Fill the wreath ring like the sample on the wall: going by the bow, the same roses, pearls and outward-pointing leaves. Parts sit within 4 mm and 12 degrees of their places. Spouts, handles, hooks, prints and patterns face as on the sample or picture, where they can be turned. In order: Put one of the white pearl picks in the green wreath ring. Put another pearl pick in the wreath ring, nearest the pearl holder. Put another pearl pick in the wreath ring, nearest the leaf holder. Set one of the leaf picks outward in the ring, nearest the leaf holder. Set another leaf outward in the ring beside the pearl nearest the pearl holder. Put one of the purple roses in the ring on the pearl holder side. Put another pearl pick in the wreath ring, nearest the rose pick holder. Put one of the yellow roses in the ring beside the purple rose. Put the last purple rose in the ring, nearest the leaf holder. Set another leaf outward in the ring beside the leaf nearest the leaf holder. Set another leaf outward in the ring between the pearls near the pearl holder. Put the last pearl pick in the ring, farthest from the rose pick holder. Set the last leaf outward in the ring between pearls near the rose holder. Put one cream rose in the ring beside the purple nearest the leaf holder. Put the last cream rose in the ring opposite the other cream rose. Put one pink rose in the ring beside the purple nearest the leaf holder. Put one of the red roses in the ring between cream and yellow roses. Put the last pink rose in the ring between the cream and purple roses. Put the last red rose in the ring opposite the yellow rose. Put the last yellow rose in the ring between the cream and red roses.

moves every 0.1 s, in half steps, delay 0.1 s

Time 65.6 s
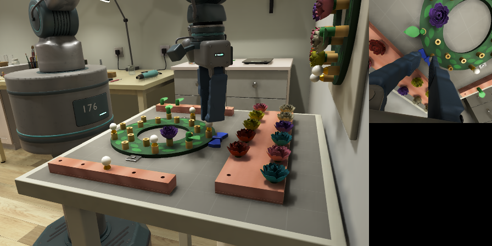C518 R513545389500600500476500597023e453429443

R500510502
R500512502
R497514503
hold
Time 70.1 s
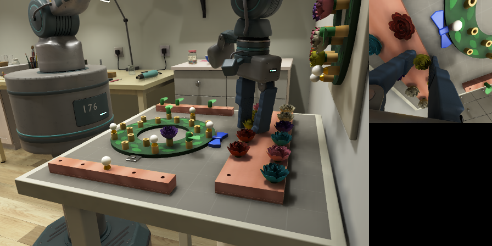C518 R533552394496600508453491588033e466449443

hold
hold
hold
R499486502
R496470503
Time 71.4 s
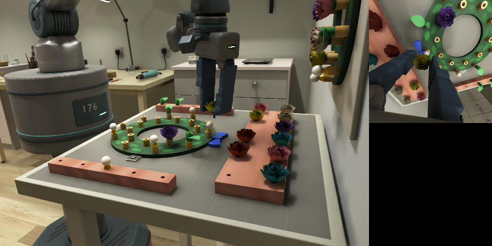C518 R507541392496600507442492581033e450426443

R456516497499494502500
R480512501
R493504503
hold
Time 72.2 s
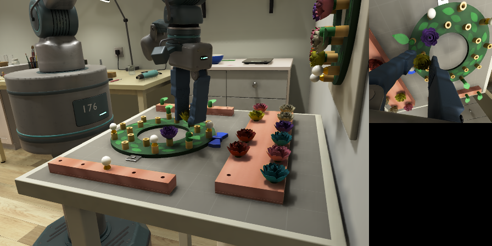C518 R499545391495600507439491579033e448425442

R499518502
R498516503
R498516503
R498514503
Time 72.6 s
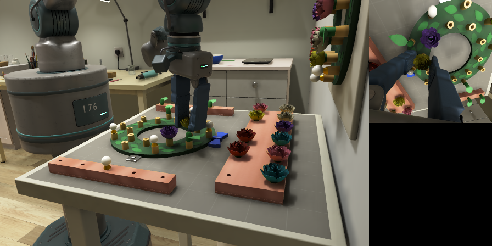C518 R499549391495600507439491579033e449427441

R499512502
R499512502
R500510503
R500508503
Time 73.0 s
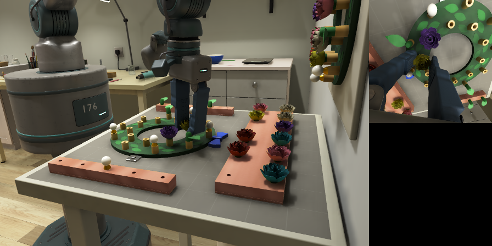C518 R499551392495600507439492579032e450428441

hold
R500506500500498500496
R500504500500498500509
hold
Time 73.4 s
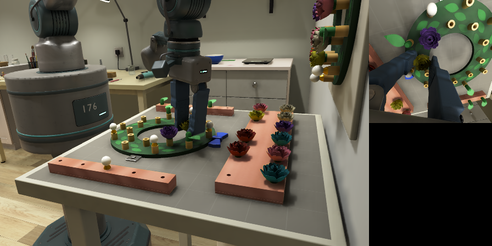C518 R499551392495600507438491578031e450428441

R502504501500500500490
R502504501500500500508
hold
hold
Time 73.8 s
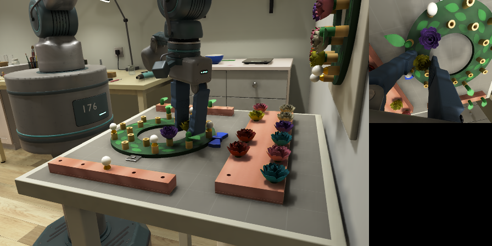C518 R499551392494600507439491578031e450428441

R500502500500500500510
R500502500500500500490
R499500502500500500491
R500498503501500498505
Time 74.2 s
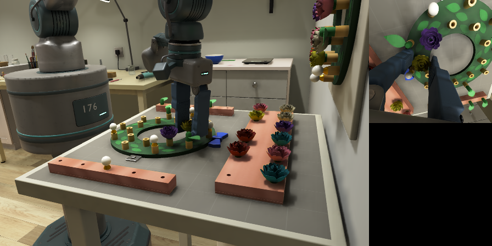C518 R499552391494600507439491578032e450428440

hold
hold
hold
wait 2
R496478505
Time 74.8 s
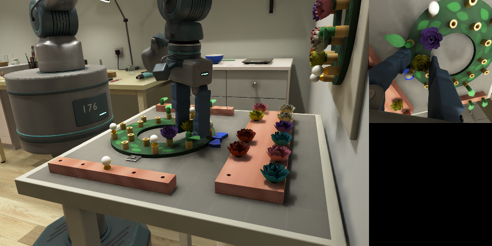C518 R499552391495600508439491578044e450428440

R498460506500502500500
R509444504498508499500
R530444502502518497500
R563460500505536493500
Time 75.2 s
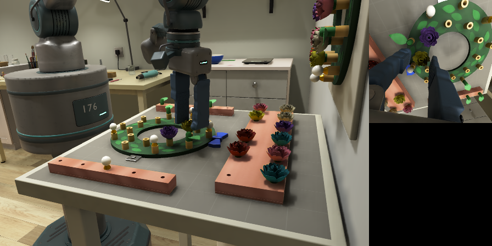C518 R500544392496600507442492581044e448424443

R592482497506552490500
R610496497507560488500
R615498497506564485500
R616498494502566484500
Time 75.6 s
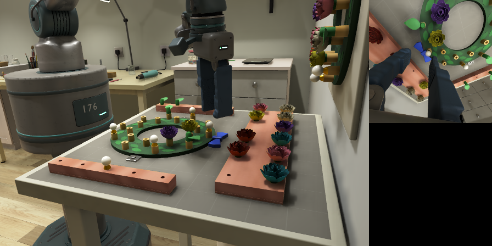C518 R520540391506599512474490596044e455433441

R616498493500564484500
R612498493500562484500
R602502493499558484500
R581506496497546486500
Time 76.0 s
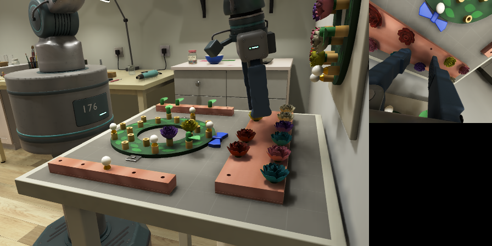C518 R543541389519598507519489598044e463444442

R560510498496534489500
R535510496497520493500
R514508498498510496500
R503502501
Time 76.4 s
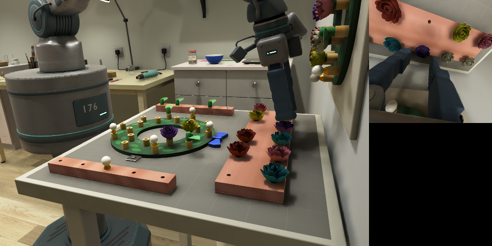C518 R554543388526597500539489592044e466449443

hold
hold
hold
R499506503
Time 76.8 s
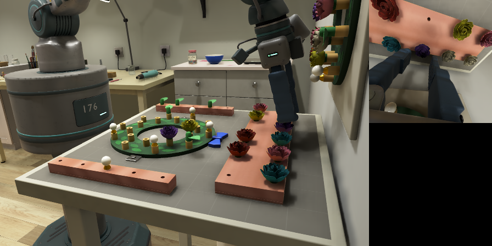C518 R554543388526597500539489591044e466449443

R499514503
R499522503
R498524501
R496522500
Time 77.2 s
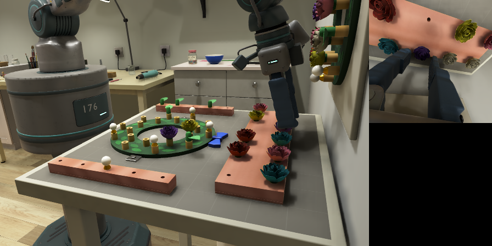C518 R554548388526597500539489591044e467451442

R496518500
R497510499
R497504499
R497498499
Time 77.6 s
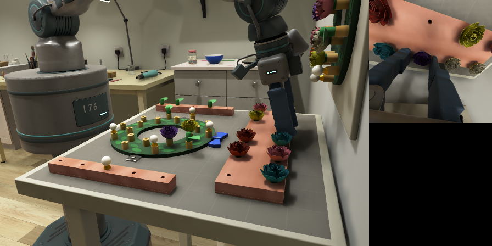C518 R554551388526597500539489591044e467453442

R497496499499500498488
R498498501
R498498501500500500500
R497498504
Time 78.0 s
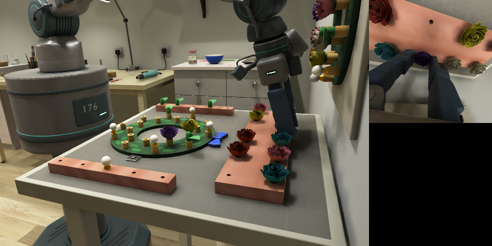C518 R554551387527596500539489591034e467453442

R497496504500500500496
hold
hold
R498498501
hold
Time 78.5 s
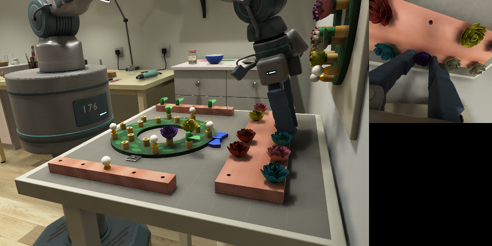C518 R554551388527596500539489591033e467452442

hold
hold
R499484503
R497470504
R493452504500504500500
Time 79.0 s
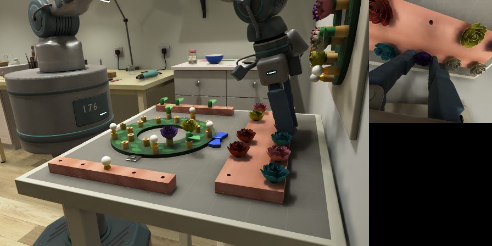C518 R554549387527596500539489591033e466451442

R484448508500512500500
R464456517500532500500
R441470530500550500500
R424484537500564500500
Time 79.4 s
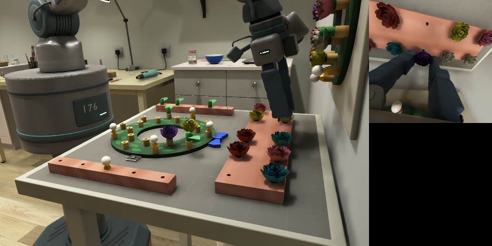C518 R549541390526596496553489584033e462436446

R416492540498570501500
R414498540500574503500
R413498539502574501500
R412498539502574501500
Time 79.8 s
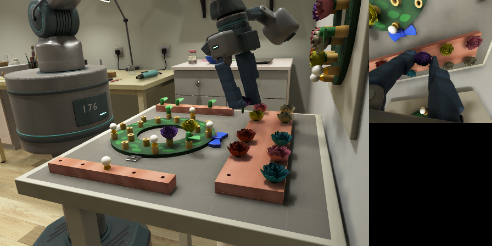C518 R532540397521596484587489548033e455420455

R411498540499576502500
R413498543500576502500
R413498541500574502500
R414500539500570502500
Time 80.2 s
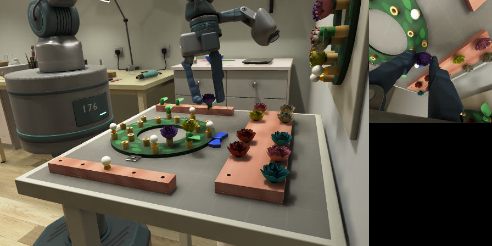C518 R514540406510596475599489496033e449411461

R421504535500566502500
R438512530501554502500
R455518523501540502500
R473516513501522502500
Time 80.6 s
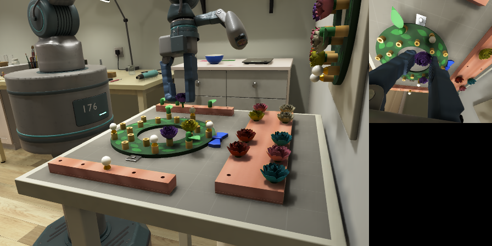C518 R499542412499597474589489455033e447408464

R486512507500510500500
R494506502500504500500
R497500502
hold
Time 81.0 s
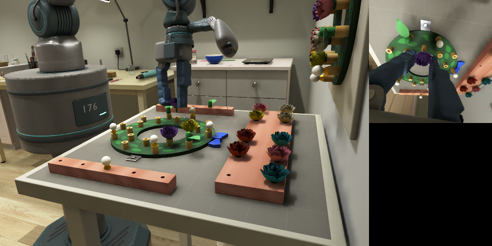C518 R497544414496597474585490449033e448409464

hold
R498506501
R498514501
R499518498
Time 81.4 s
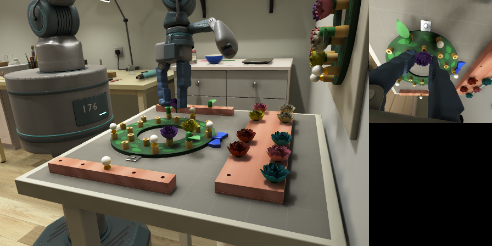C518 R497546414496597474585490449033e449410463

R500516500
R498514501
R498514501
R498512501
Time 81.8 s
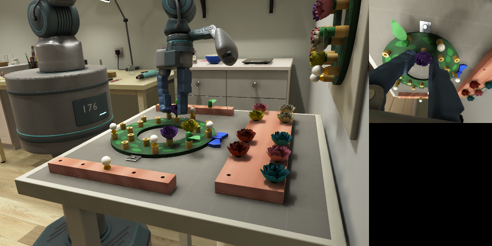C518 R497549413496597474585490449033e450411462

R498512501
R497510502
R495508504500500500496
R494504505500500500490
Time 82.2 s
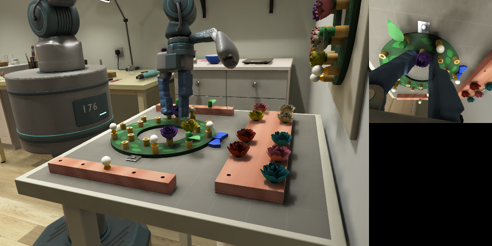C518 R498550413497597474585489449031e451412462

R494504505498500501510
hold
R495502504501500502500
R497500502501500502494
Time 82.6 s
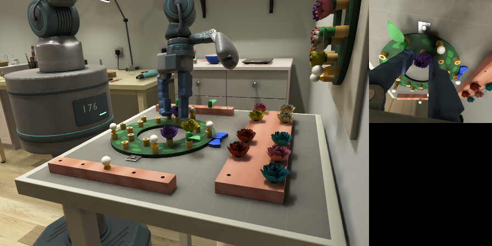C518 R497551413496596474585489449041e451413462

R497498500500500500500
hold
hold
hold
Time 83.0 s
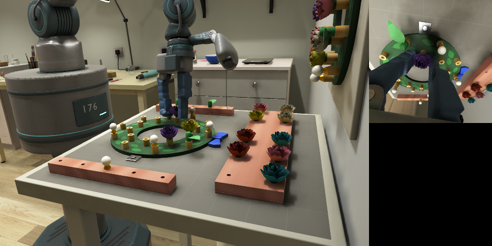C518 R497551413496596474585490449033e451413462

R498498501500500500511
hold
hold
hold
hold
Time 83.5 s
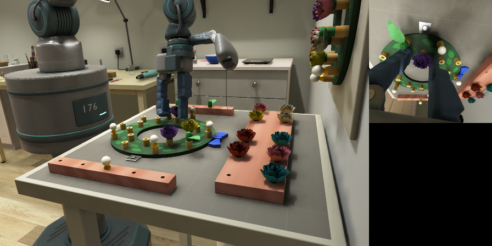C518 R497551413496596474585490449044e451413462

hold
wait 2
R500484500
R502470499
R502458499
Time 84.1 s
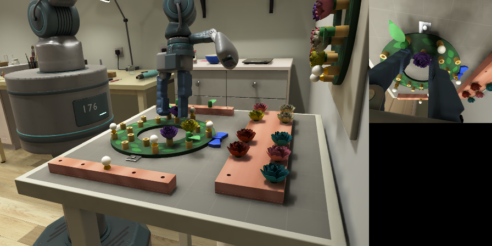C518 R497548413496596474585490449044e450411462

R497458502502500499500
R490470510513498498500
R481488518525498497500
R479498522534498496500
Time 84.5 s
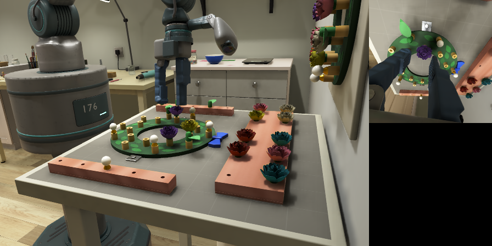C518 R495543415497598482586493449044e446408463

R481500522533498495500
R487500518524500497500
R493500511512500497500
R496504505
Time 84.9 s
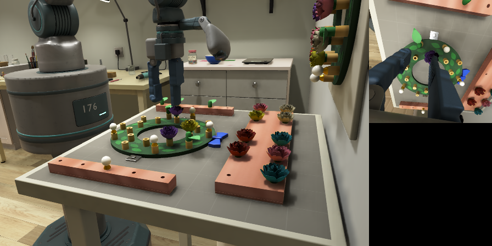C518 R493543418500600499586500449044e443408459

R497506502
R499510503
R499508503
R499512503
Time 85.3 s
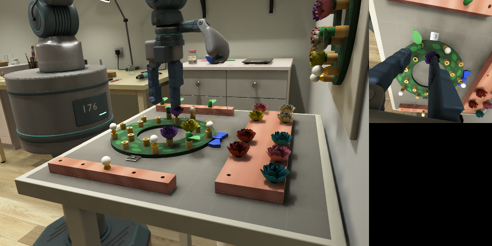C518 R493545418501600499586499449044e443409458

R499514503
R499512503501500502500
R499510505
hold
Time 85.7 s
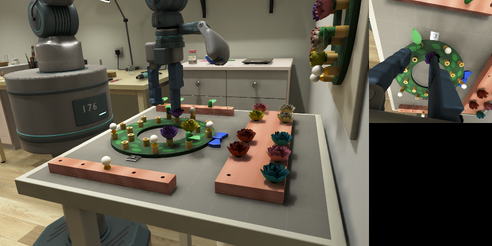C518 R493545418500600499586500449044e444409458

hold
R499502505
R498492508
R499482517
R501474532500498500500
R501480560500496500500
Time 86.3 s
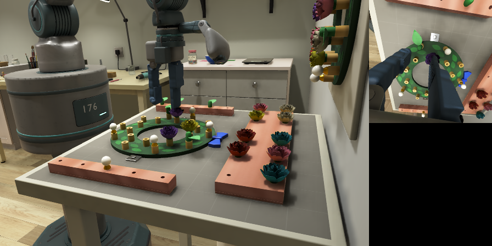C518 R493544420500600500586500449044e443407460

R502490585500494500476
R504498597500494500500
R504502595500494500500
R503506576
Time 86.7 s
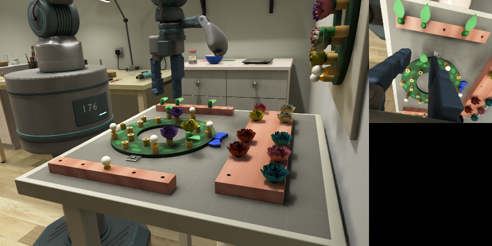C518 R494542437500600499588500452044e443403470

R501510556502496499500
R499510532
R500508516
R498504505
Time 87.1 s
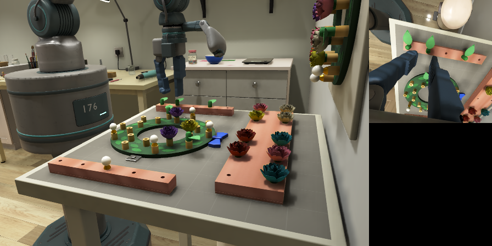C518 R494544447500600499589500454020e445403473

hold
hold
hold
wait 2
R497498499
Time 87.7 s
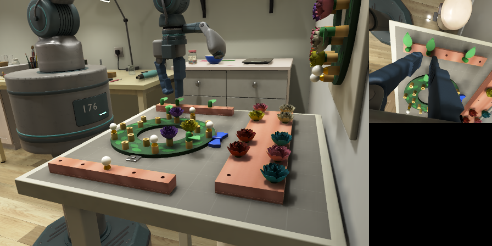C518 R494545448500600500589500454020e445403473

hold
hold
hold
R498506501
R499514503
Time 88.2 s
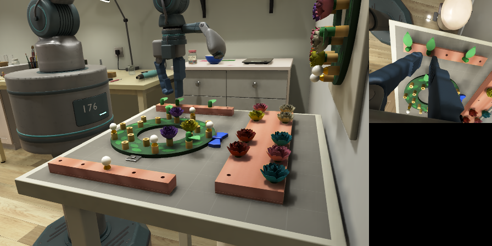C518 R494545447500600500589500454020e445403473

R499522503
R499524503
R496522502500500500500
R495516503
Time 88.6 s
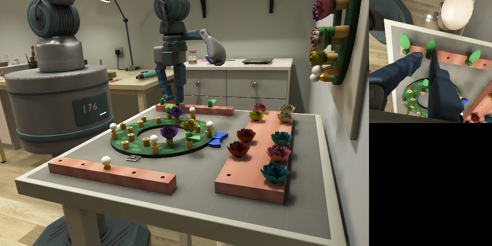C518 R494551448500600500589500454020e448406471

R496508502
R496504502
hold
hold
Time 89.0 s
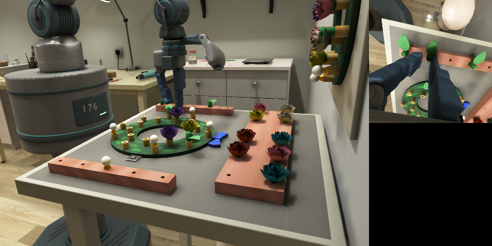C518 R494552448500600500589500454020e449406471

R498498501500500500489
hold
hold
hold
R498498501500500500497
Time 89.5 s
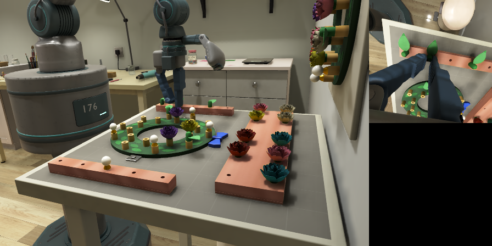C518 R494552448500600500589500454011e449406471

R498498501500500500497
hold
hold
R498486501
R497472499
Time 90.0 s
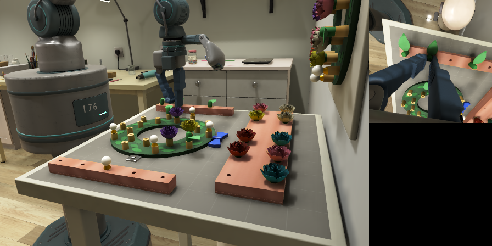C518 R494552448500600500589500454010e449406471

R495454496500494500500
R489448488500486500500
R477456467500464500500
R460472448500442500500
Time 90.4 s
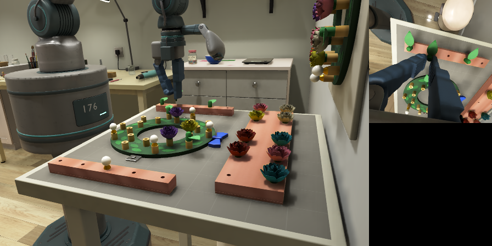C518 R492543446500600500592500461010e442401472

R451486433500426500500
R448496428500418500500
R449502429500420500500
R451506435500426500500
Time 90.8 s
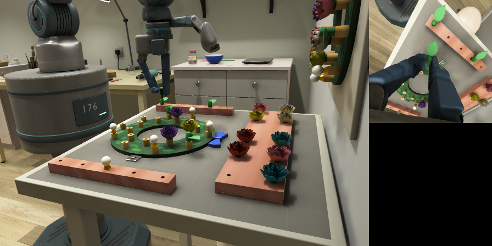C518 R483541432500600500599500513010e436400465

R461510450498440502500
R470516463497454501500
R483516479499472502500
R491512491500488500500
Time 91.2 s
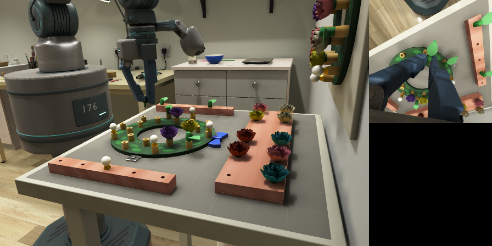C518 R475544422500600500586500551010e435402460

R498506499
hold
hold
hold
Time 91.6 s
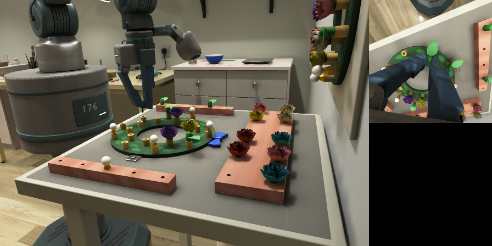C518 R475546421500600500585500553010e435403459

hold
hold
hold
R498496503
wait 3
R501508503
